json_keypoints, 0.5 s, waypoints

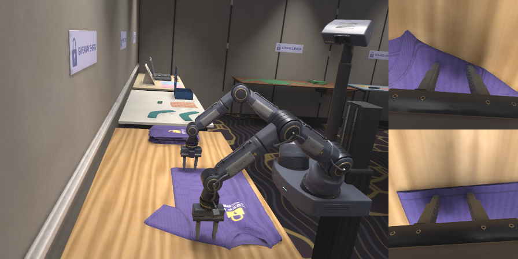R 576 -297 18, 0 0 -100, -100 0 0, 49. L 579 322 19, 0 0 -100, 100 -1 0, 49. Base. Camera 791 1324 718, -13 -95 -28, -99 11 8
{"right": {"points": [576.0, -296.4, 138.2, 610.8, -296.6, 18.3, 541.3, -296.9, 18.2]}, "left": {"points": [579.0, 322.2, 138.7, 613.7, 322.0, 18.7, 544.3, 322.5, 18.7]}, "base": [0.0, 0.0, 0.000]}

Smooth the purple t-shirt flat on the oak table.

{"right": {"points": [576.0, -296.7, 134.2, 610.8, -297.0, 14.2, 541.4, -297.3, 14.1]}, "left": {"points": [579.5, 321.8, 134.8, 614.1, 321.5, 14.7, 544.7, 322.1, 14.8]}, "base": [0.1, 0.0, 0.000]}
